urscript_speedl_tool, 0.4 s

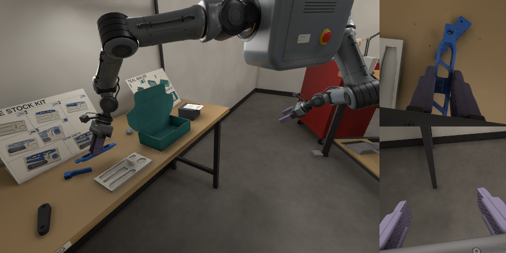R 569 498 1043, -57 67 47, 54 -13 83, 94. L -424 431 642, -34 85 -40, -78 -1 63, 25. Base. Camera 509, -2 46 89, 100 4 0

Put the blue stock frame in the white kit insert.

speedl(in_tool([0.000, 0.000, 0.000, 0.00, 0.00, 0.00]), a=5) # right
rq_move(0) # right
speedl(in_tool([-0.080, -0.192, -0.013, 0.10, 0.00, -0.14]), a=5) # left
rq_move(255) # left
set_base([0.000, 0.000, 0.000])
